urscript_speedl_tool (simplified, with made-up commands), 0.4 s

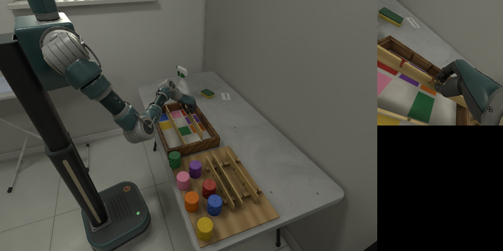R 0 686 973, 9 100 3, 95 -9 31, 1, tips 15 39 124, 24 55 126, 6 56 125, -10 43 56, -22 42 51. Base. Camera 815, 0 63 78, 100 0 0

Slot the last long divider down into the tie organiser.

speedl(in_tool([-0.003, -0.002, 0.029, 0.00, 0.00, 0.00]), a=5)
rq_move(255)
set_thumb([0.000, 0.000, 0.000])
set_index([0.000, 0.000, 0.000])
set_middle([0.000, 0.000, 0.000])
set_ring([0.000, 0.000, 0.000])
set_little([0.000, 0.000, 0.000])
set_base([0.000, 0.000, 0.000])
